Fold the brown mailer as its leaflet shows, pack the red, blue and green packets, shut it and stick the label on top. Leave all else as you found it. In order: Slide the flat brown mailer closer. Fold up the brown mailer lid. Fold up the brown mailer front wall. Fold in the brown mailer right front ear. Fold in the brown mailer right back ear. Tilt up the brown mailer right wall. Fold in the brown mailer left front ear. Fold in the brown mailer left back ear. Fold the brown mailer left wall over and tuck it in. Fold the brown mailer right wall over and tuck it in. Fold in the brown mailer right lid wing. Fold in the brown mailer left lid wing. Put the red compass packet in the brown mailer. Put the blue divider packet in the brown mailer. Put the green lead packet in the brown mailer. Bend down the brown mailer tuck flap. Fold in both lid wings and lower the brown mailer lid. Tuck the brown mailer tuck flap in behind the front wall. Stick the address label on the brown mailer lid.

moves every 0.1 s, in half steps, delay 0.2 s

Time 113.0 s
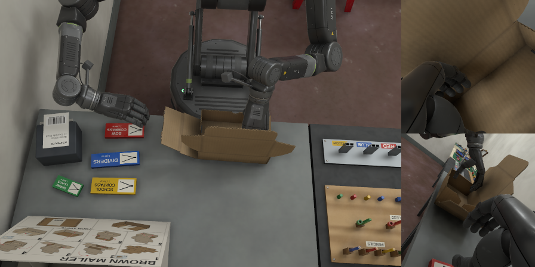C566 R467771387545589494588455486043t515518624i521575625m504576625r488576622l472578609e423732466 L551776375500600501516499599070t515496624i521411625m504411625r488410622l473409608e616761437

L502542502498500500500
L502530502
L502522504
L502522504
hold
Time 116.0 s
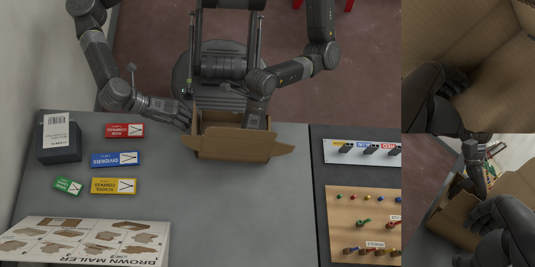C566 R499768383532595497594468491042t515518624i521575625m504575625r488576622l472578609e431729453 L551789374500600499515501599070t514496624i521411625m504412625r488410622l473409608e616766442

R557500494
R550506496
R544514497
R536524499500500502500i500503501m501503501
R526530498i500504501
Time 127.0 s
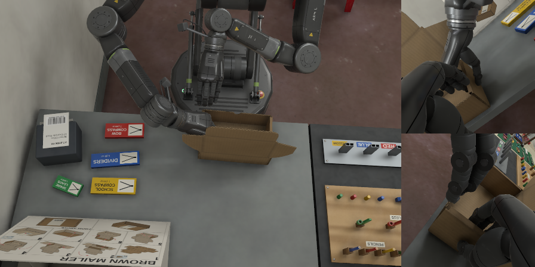C566 R516783381512599506599488502005t517539623i521559625m504559624r487557621l473556609e447731439 L517768408497597476515524596082t515502624i521405625m504405626r488404622l473407608e596757433

R502502502 L501526486
R502504502 L502522494
L502520500
L502522500
L502528500e508504503
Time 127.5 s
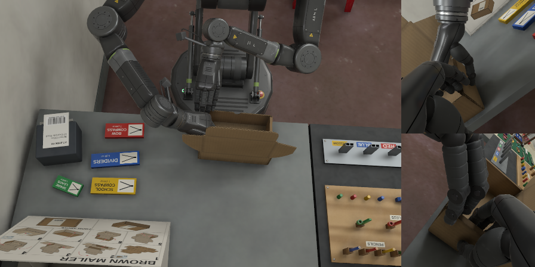C566 R516783381512599506599488502005t517539623i521559625m504559624r487557621l473556609e447731439 L516775404496597476516524596082t515502624i521405625m504405625r488404622l473407608e597759435

L504530500m501501501
L504530498m502502502
Lm502503503
Lm503504504
hold
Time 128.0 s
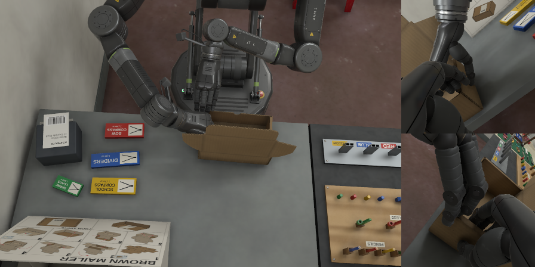C566 R516784381511599506599488502005t517539623i521559625m504559624r487557621l473556609e447731439 L516776405495596472515529595083t515502624i521405625m503402623r488404622l473407608e598760435

Lm503505505
hold
hold
Lm502505504
Rt501507498i500492497m500500501 Lt500497500i500503500m501506502r500502500l500502501
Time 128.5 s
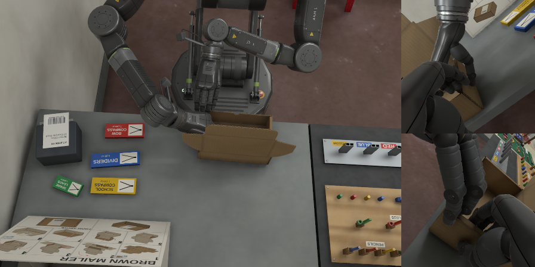C566 R516784381511599505599489502005t517539623i521559625m504559624r487557621l473556609e447731439 L516776405495596471515529594083t515502624i521405625m504403624r488404622l473407608e598760435

Rt500502499i500497499m500500501r500499500 L502522496t500495500i500505500m501506501r500504500
R502500500t500499500i500501500m500501500r500501500l500501500 L502514496t500495500i500505500m500506501r500504500
R502496500500500500500t500499500i500501500m500501499r500502500l500502500 L502500496m501507501r500504500
R502486502498502502500t500498500i500502500m500502499r500503500l500503500 L504486500t500498500m501503501
R504460506498506506500t500498500i500502500m500503500r500503500l500503500e484470503 L515468507t500490500i500505500m501504501
R505436510495510512500t500493500i500506500m500506500r500507500l500507500e480452502 L533454515t500483500i500509500m500505500
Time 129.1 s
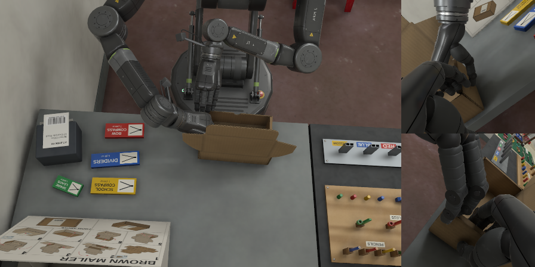C566 R516784381511599506599489502007t517537623i521560625m504559625r487557621l473557609e447731439 L516776404496596472515528595075t515497624i521410625m503405624r488408622l473409609e598759435

R505420512495512514500t499490501i500508500m500509501r500510500l500509500e480446502 L563458515504500500500t500501500i500499500m500503500
R503422510497516514500t499490501i500507500r500510500l500510500e484448503 L584474506506500498500
R494442506503520508500t499493501l500509500 L584490472512500497500
R482464503512524501500i500502500m500502500 L575496436516500497500
R470484500518526495500t500498501 L569500411520500498500e563476493
